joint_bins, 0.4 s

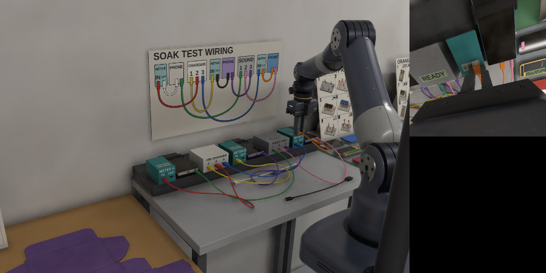R joints 26 50 61 0 69 -25, 569 -245 102, 1 0 -100, -1 -100 0, 16. Torso joints 524. Base. Camera -379 798 591, 78 -51 -35, -54 -84 1

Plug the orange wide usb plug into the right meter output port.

131 119 138 128 127 125 13 128 128 128 128
